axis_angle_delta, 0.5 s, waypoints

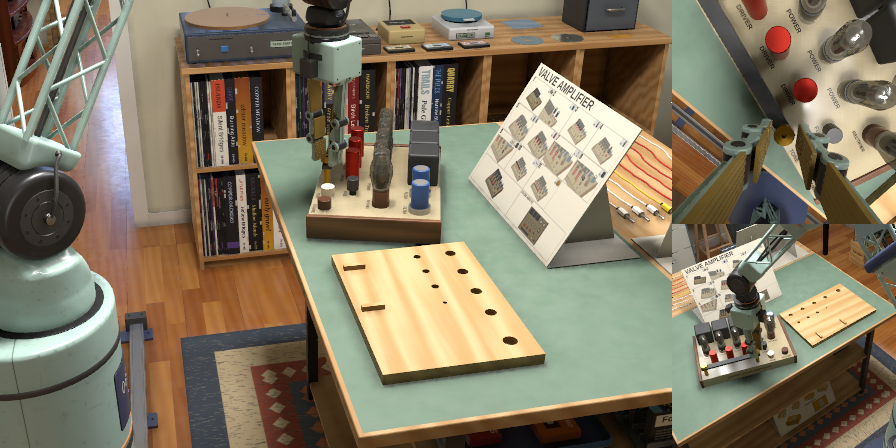R 581 382 129, 0 0 -100, 56 -83 0, 34. Camera 233 -1270 809, 19 87 -45, 98 -22 0

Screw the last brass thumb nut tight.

position: 0.0 0.0 0.0; rotation: 0.00 0.00 1.00 46.2
